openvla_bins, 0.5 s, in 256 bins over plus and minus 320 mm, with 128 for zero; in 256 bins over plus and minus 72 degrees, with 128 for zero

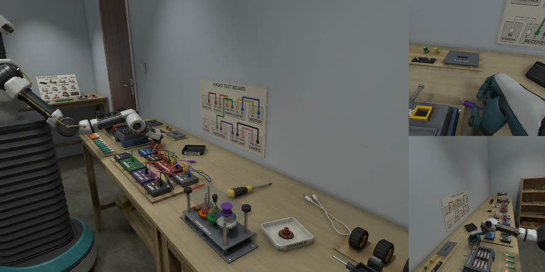R -295 36 1591, -16 67 72, 94 -13 33, 8, tips 17 30 107, 18 64 108, 6 44 74, -10 40 66, -22 39 60. Base. Camera 533, -3 -95 -31

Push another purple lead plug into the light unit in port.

127 133 133 128 129 128 21 128 128 128 128 128 128 128 128 128 128 128 128 128 128 128 128 128 128
